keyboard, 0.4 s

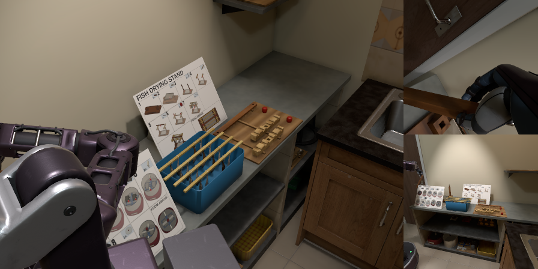R -498 712 740, 18 97 16, -92 11 37, 15, tips 13 24 104, 19 52 106, 6 51 105, -9 36 47, -18 35 43. Base. Camera 1079, 0 60 80, 100 -1 0

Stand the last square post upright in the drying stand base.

> d5 f36 w64 i14 e5 l4 x15
